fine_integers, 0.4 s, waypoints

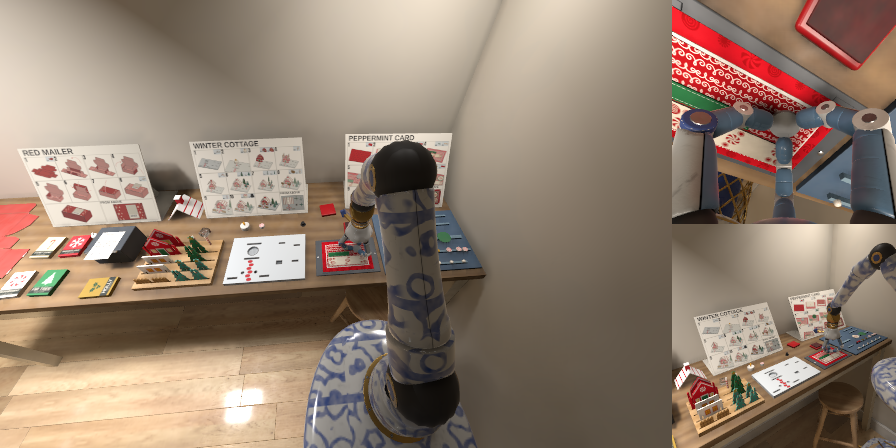R 504 26 13, 1 1 -100, -1 -100 -1, 26, tips 0 -20 132, 19 10 133, -18 10 132. Base. Head -5 49. Camera 18 144 726, 65 -6 -76, -9 -100 0
50432,2589,1269,-31332,88,-114,2589,0,-2032,13179,1916,1045,13277,-1782,1049,13195,0,0,0,-864,8579

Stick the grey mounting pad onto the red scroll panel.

50413,2583,1248,-31389,84,-91,3143,0,-2381,13181,2072,1149,13173,-2064,1210,13202,-1,-1,0,-860,8577
